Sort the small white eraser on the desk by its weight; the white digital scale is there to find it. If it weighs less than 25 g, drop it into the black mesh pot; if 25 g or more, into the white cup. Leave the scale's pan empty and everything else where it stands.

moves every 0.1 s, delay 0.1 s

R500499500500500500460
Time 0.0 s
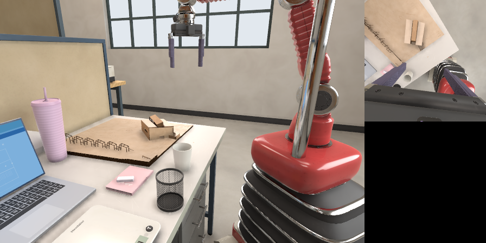C518 R505520503500600500591500542128

R498500496500500500460
R495503490500499500460
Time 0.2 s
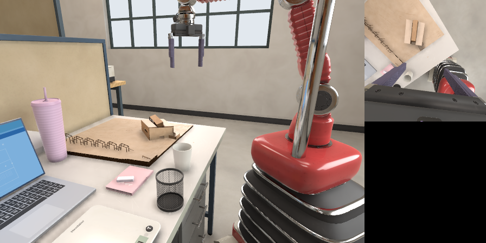C518 R505520503500600500591500542128

R489507481501496501500
R483512472501493502460
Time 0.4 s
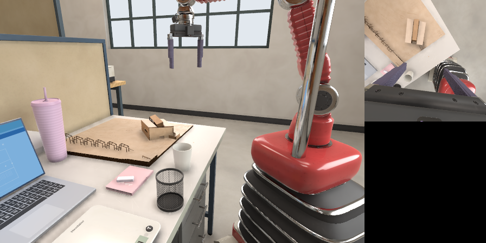C518 R503521500500600500590500543121

R478516466501488503460
R477519463502485504460
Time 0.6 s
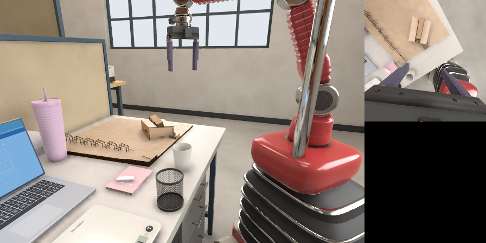C518 R499524493498600501587501549103

R477519463503483505460
R477520463502482505460
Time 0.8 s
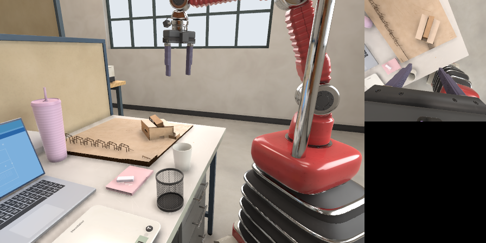C518 R494528486495600502581502559086

R477522463502482504465
R478522463502482504500
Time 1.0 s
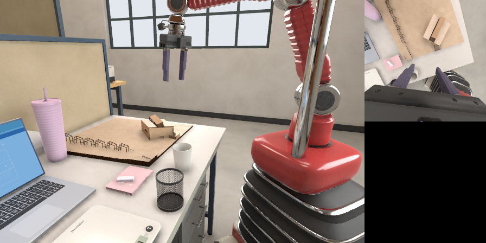C518 R490532478492600503572504569068

R478522463502482505500
R478523465502482505500
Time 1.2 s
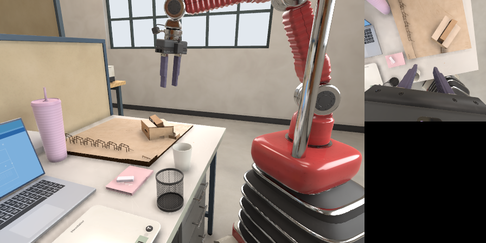C518 R485537470489599504563504578050

R478524465502483505500
R479525465502483505500
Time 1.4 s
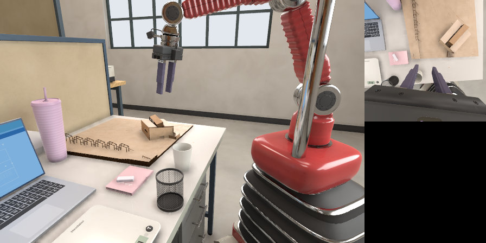C518 R482541465486599504555504584046

R479526465502482505500
R479526466502482505500
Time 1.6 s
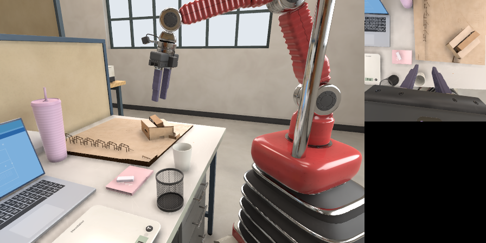C518 R476548456481598504541504591046

R479527466502482505500
R479528467503482505500
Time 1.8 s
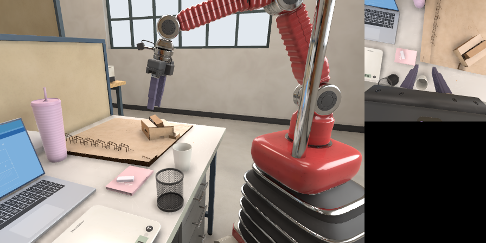C518 R472554449478597503528504596046

R480528467503483505500
R480529467502483505500
